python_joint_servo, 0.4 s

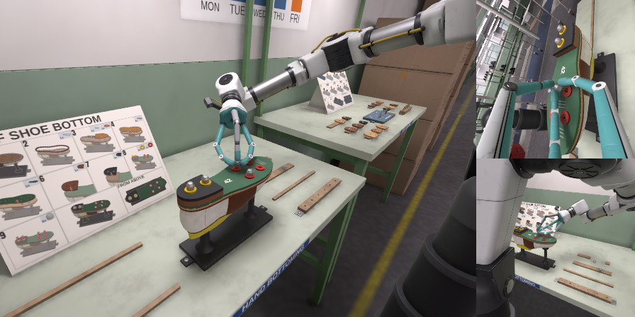R joints 71 34 -104 64 -27 78 -116, 481 11 203, -51 75 -42, 23 -35 -91, 10, tips 0 -8 198, 12 5 199, -12 5 199. Torso joints 456. Base. Camera 242 495 482, 39 -80 -45, -89 -46 5
arm.servo_j([1.242, 0.586, -1.810, 1.123, -0.474, 1.363, -2.024])
arm.gripper.move(0.010)
arm.move_thumb(0.000, -0.008, 0.198)
arm.move_index(0.012, 0.005, 0.199)
arm.move_middle(-0.012, 0.005, 0.199)
torso.move(0.456)
base.move(0.000, 0.000, 0.000)

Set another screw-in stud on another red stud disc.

arm.servo_j([1.236, 0.584, -1.809, 1.118, -0.477, 1.358, -2.030])
arm.gripper.move(0.000)
arm.move_thumb(0.000, -0.007, 0.198)
arm.move_index(0.004, 0.004, 0.197)
arm.move_middle(-0.004, 0.004, 0.197)
